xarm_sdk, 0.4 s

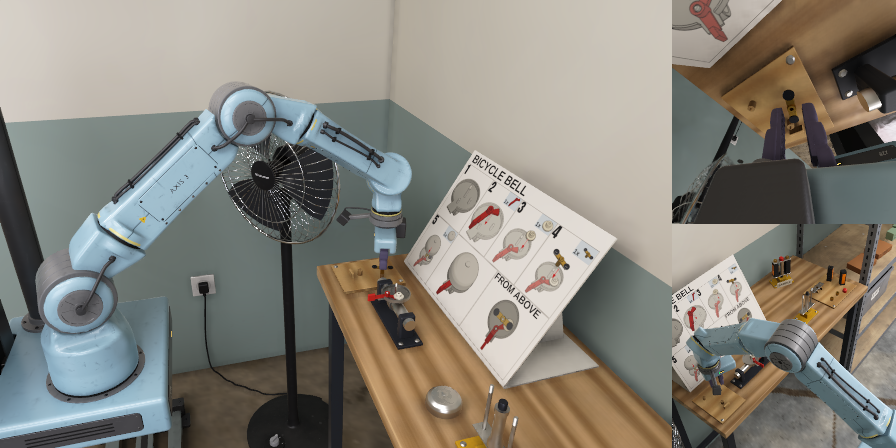R 649 99 54, -1 0 -100, -34 -94 1, 19. Camera 281 -826 642, 24 86 -45, 96 -27 1
arm.set_servo_cartesian([648.7, 98.9, 54.2, 179.6, 0.3, -19.8])
arm.set_gripper_position(223)

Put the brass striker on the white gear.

arm.set_servo_cartesian([647.1, 96.8, 42.9, 179.6, 0.2, -19.8])
